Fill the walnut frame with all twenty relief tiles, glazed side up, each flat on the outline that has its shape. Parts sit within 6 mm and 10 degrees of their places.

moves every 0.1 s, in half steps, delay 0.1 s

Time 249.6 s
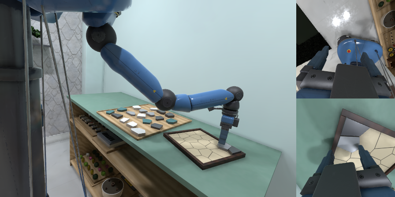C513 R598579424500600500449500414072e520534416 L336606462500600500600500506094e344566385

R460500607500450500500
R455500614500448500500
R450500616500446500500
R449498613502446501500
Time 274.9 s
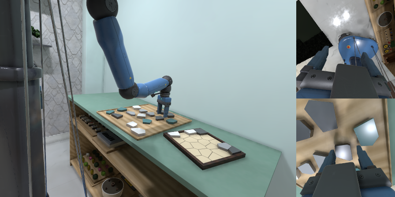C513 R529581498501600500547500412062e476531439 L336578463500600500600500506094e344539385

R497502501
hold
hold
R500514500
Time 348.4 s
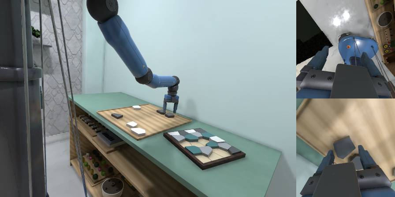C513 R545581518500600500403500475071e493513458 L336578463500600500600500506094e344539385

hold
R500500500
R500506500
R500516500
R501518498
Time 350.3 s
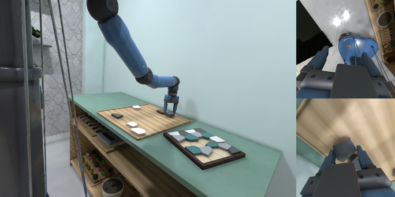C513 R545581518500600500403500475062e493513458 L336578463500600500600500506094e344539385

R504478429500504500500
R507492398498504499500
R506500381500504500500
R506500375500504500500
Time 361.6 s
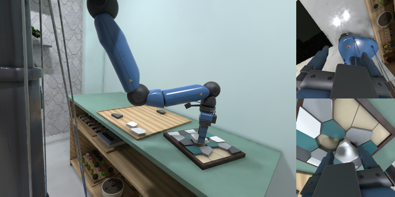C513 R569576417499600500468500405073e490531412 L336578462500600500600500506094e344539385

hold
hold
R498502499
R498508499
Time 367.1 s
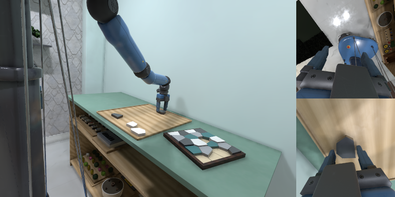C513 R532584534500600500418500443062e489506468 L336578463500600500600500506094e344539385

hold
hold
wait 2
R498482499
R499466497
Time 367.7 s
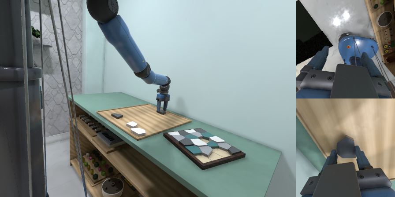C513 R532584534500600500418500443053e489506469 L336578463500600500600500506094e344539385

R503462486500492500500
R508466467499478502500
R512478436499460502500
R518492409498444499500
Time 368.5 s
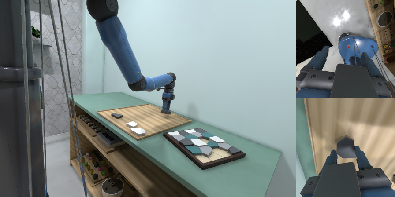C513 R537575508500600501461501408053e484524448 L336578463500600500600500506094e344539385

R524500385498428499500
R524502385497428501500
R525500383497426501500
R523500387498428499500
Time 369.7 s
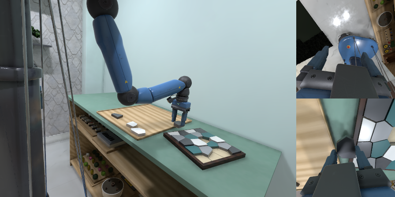C513 R548576456500600500569500427053e478535423 L336578463500600500600500506094e344539385

B495496500
B489491500
B482484500
B475478500
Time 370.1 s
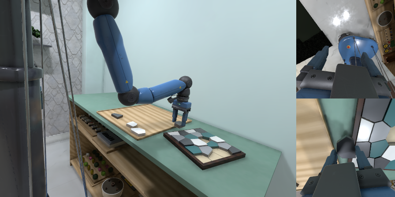C513 R550575455500600500569500427053e480535421 L337578461500600500600500506094e346539383

B470474500
B467472500
B467472500
B468473500
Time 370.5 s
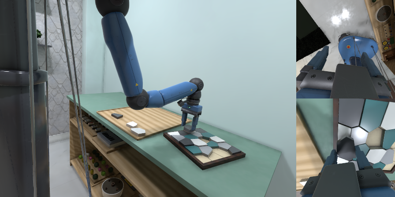C513 R562576442500600500568500427053e491535409 L349578449500600500600500506094e357539371

B472476500
B476479500
B482484500
B489490500
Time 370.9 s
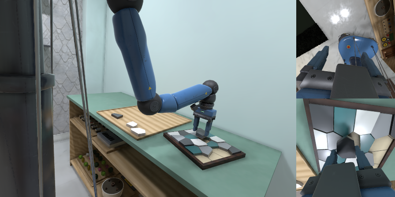C513 R574576430500600500568500427053e503535397 L361578436500600500600500506094e369539359

hold
hold
hold
hold
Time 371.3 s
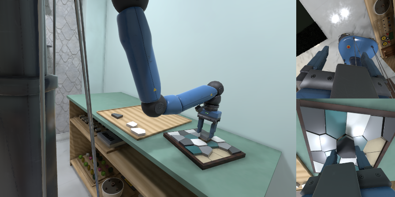C513 R577576427500600500568500427053e506535394 L364578434500600500600500506094e372538357

hold
hold
hold
hold
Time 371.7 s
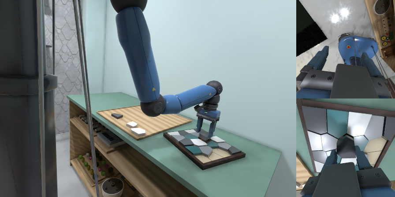C513 R576576427500600500568500427053e506535394 L364578434500600500600500506094e372539357

hold
hold
R500504500
R499510497
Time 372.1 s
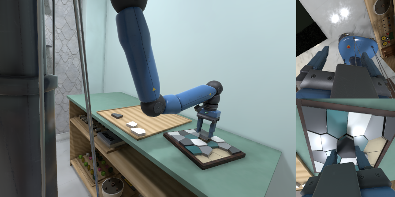C513 R576576428500600500568500427053e506535394 L364578434500600500600500506094e372539357

hold
hold
hold
hold
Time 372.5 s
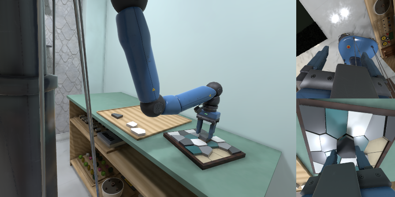C513 R576577427500600500568500427053e505535394 L364578434500600500600500506094e372539357

hold
R502502501
R502510501
R500518500
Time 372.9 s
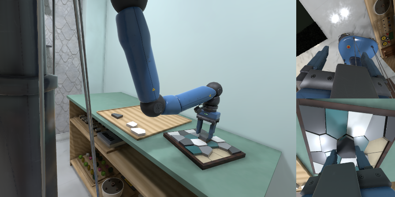C513 R576578427500600500568500427053e506535394 L364578434500600500600500506094e372539357

R498512499
R498504499
hold
hold
R502506501
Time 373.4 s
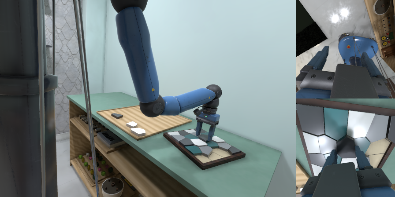C513 R576580427500600500568500427053e505535393 L364578434500600500600500506094e372539357

R502512501500500500510
R500510500500500500504
hold
hold
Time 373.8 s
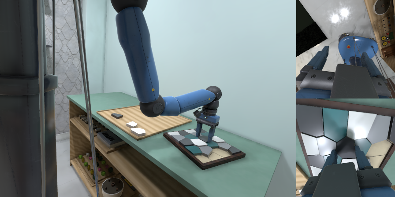C513 R576582427500600500568500427053e505535393 L364578434500600500600500506094e372539357

hold
hold
R501490498
R498482499
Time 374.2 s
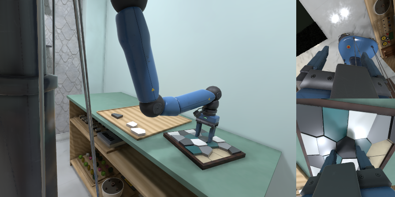C513 R576582427500600500569500427057e505535393 L364578434500600500600500506094e372539357

R485482507
R466488518500498500522
R434494532500494500500
R403500546500492500500
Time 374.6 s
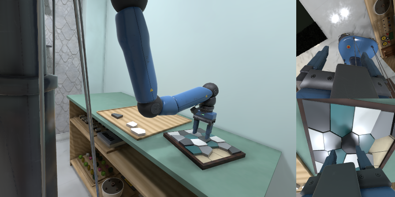C513 R571579430500600500569500428057e503536393 L364578434500600500600500506094e372539357

R387500555500492500500
R380500557500492500500
R377500558500490500500
R377500558501490503500
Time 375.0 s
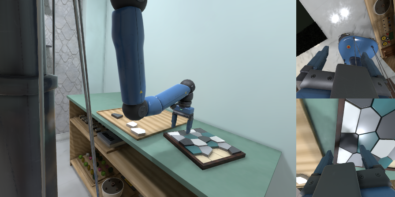C513 R546579442501600500574499433079e489539390 L364578434500600500600500506094e372539357

R378500556501492503500
R377500558501492503500
R377500558501490503500
R377500560500490500500
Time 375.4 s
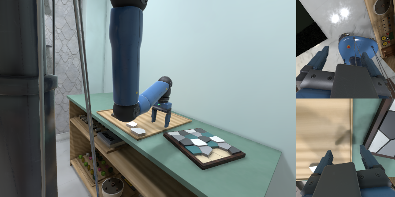C513 R519579454500600500578500438079e481540387 L364578434500600500600500506094e372539357

R377500560500490500500
R377500560501490503500
R377500560501492503500
R377500560501492503500
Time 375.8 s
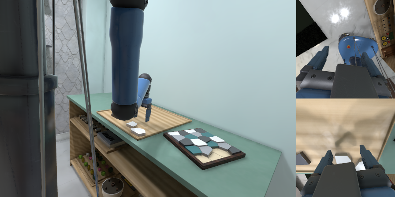C513 R492579467501600500583499444079e479540390 L364578434500600500600500506094e372539357

R377500560501490503500
R379500561501490503500
R391506555499492502500
R409512546499494502500
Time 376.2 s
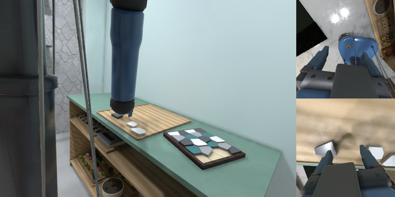C513 R465579480501600500587500450079e476538400 L364578434500600500600500506094e372539357

R437512533501496503500
R461510520502496501500
R482506508
hold
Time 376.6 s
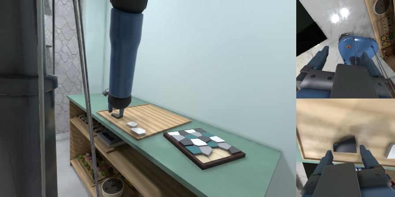C513 R453582485501600500588499453079e471536408 L364578434500600500600500506094e372539357

hold
hold
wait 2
R501500503
hold
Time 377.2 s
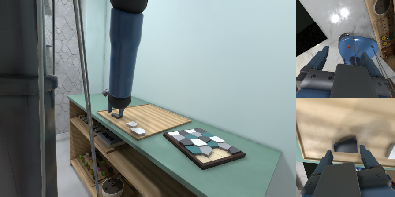C513 R453582486500600500588500453079e471535409 L364578434500600500600500506094e372539357

hold
hold
R499512497
R499524497500502500481
R501518498
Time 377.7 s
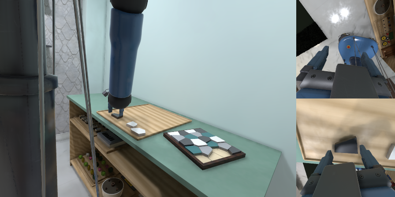C513 R453583486500600500588500453079e471535409 L364578434500600500600500506094e372539357

R500506500
hold
hold
hold
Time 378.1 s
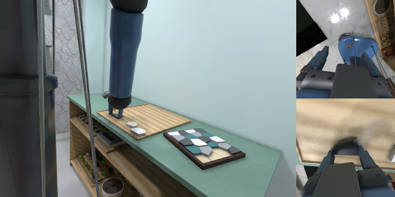C513 R453585486500600500588500452070e471536408 L364578434500600500600500506094e372538357

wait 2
R500484500
R503466499500498500500
R514460490500496500500
R529464478500492500500
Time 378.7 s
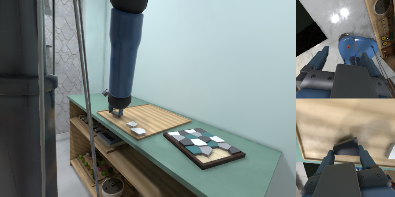C513 R453581485500600500588500453070e471535409 L364578434500600500600500506094e372539357

R555478458500484500500
R580492442500478500500
R597500431500474500500
R603500426498472499500
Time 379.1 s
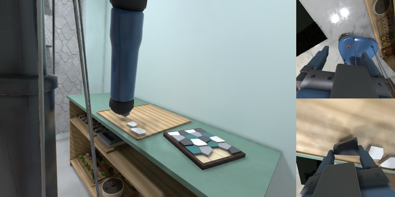C513 R467577475499600501594501465070e475538400 L364578434500600500600500506094e372539357

R603500424498472499500
R603500424501472498500
R603500424501472498500
R603500424499472497500
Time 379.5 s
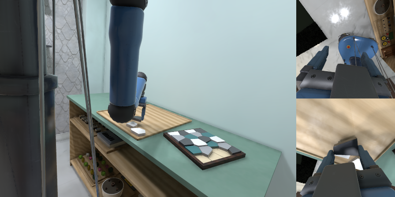C513 R490577459499600501599501486070e478540384 L364578434500600500600500506094e372539357

R603500424499472497500
R605500425499472497500
R605500425499470497500
R605500425499470497500
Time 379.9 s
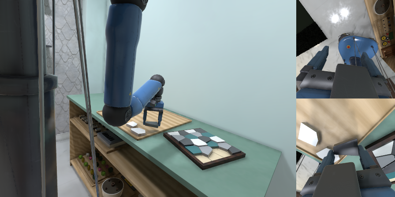C513 R513577442499600501600501508070e475540376 L364578434500600500600500506094e372539357

R605500425499472497500
R605500425499472497500
R605500425498472499500
R605500425498472499500
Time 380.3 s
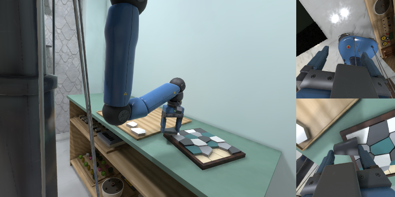C513 R536577426499600501595501530070e474540378 L364578434500600500600500506094e372539357

R605500425499472497500
R608500424499470497500
R608500424499470497500
R605498425499472497500
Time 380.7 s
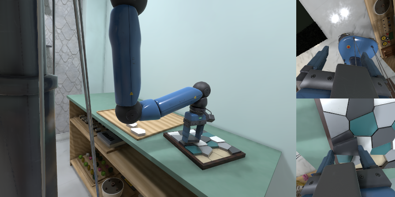C513 R559577409499600501587500550070e484540383 L364578434500600500600500506094e372539357

R594498434498476499500
R579498445498480499500
R556502463499484497500
R536502477499490497500
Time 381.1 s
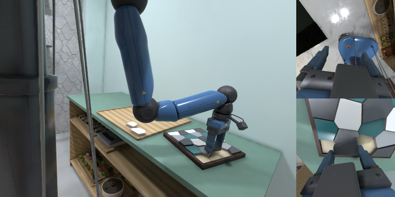C513 R577577396499600500577500564070e499537384 L364578434500600500600500506094e372539357

R517500489
hold
hold
R502510501
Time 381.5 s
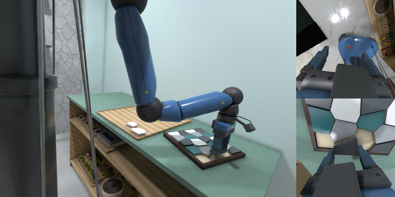C513 R580578394500600500575500566070e503537384 L364578434500600500600500506094e372539357

R502518501
R500518500
R500516500
R500514500
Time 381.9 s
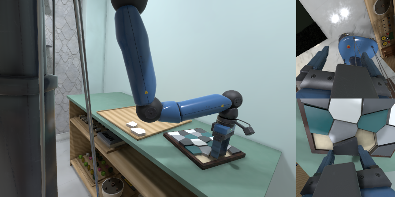C513 R580581394500600500575500566070e502537384 L364578434500600500600500506094e372539357

R500512500
R499508497
R496504494500498500510
R497502497500498500504
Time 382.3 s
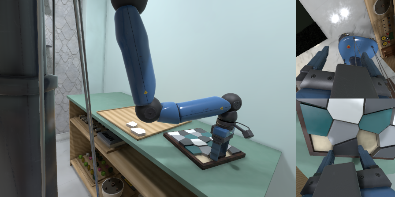C513 R580584393500600500575500567070e502537384 L364578434500600500600500506094e372539357

hold
hold
hold
hold
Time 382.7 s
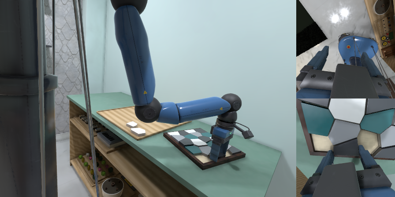C513 R580584393500600500574500567074e501537383 L364578434500600500600500506094e372539357

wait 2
R500486500
R497476501500502500500
R488476511500510500500
R474482527502520501503
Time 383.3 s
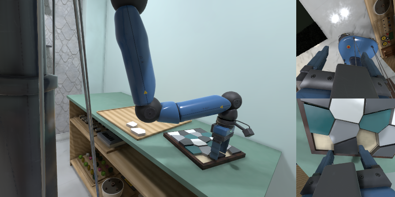C513 R580581393500600500575500567074e502537384 L364578434500600500600500506094e372539357

R448490550502536501500
R426496571500552500500
R408498580500562500500
R399500581500568500500
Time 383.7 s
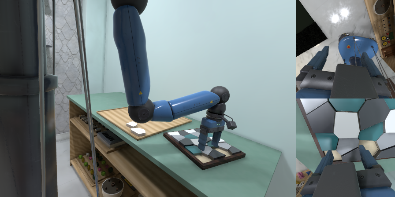C513 R569579404500600500589500545077e494539385 L364578434500600500600500506094e372539357

R395500575501568503500
R393500568501568503500
R391502563502568501500
R391502557502568501500
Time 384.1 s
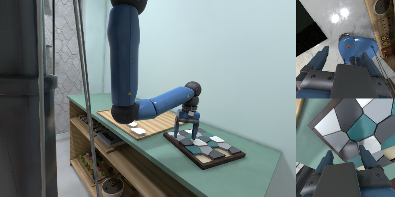C513 R546578420500600500600500495077e479540382 L364578434500600500600500506094e372539357

R389500550502570501500
R388500545501570503500
R390500539501568503500
R392502534502566501500
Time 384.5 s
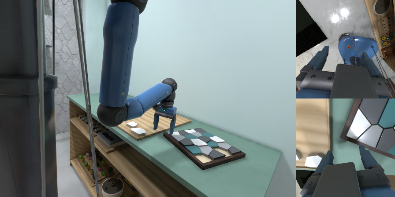C513 R522579431501600500584499445077e471540373 L364578434500600500600500506094e372539357

R404508525502560501500
R421512519501552503500
R447514513501536503500
R468514506501522503500
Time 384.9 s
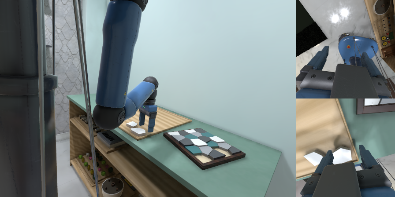C513 R501580437501600500551499414077e471539365 L364578434500600500600500506094e372539357

R484508503
hold
R500500500500500500500
hold
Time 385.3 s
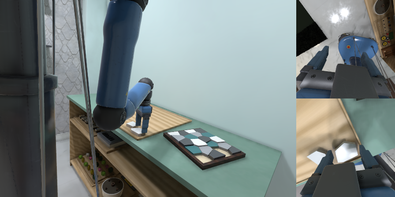C513 R497582438500600500542500409077e472538363 L364578434500600500600500506094e372539357

hold
R500510500
R499520502500500500481
R499514502
R500504500
